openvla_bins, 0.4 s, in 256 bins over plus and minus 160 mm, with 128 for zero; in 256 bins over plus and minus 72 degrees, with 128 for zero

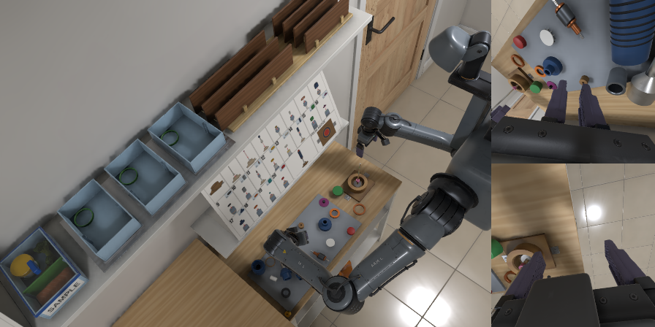R 529 -75 1797, 16 51 85, 67 -69 28, 94. L 222 289 1626, 43 4 90, -88 24 41, 22. Base. Camera 1694, -16 -51 -85

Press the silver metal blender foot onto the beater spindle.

128 128 128 128 128 128 255 80 180 122 117 129 114 59 128 128 128
